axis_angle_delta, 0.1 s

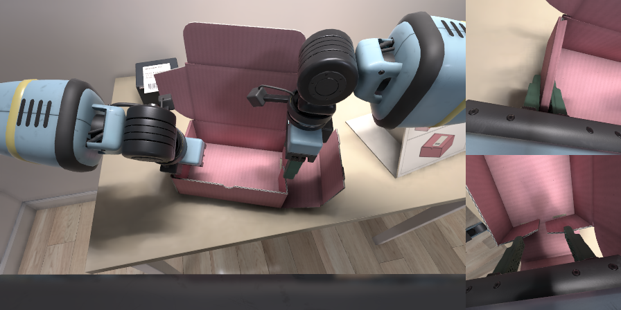R 448 -116 888, 1 1 -100, 99 -15 1, 67. L 486 106 828, 41 -6 -91, -15 -99 0, 11. Base. Head 0 56. Camera 192 0 1274, 56 0 -83, 0 -100 0

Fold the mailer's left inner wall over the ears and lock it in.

right position: 0.0 -0.1 -1.2; rotation: -0.39 0.92 -0.03 0.9; gripper: 6.8
left position: 0.1 0.2 -0.6; rotation: 0.91 0.31 -0.27 0.2; gripper: 0.9
base: 0.0 0.0 0.0
head: 0.1 0.0
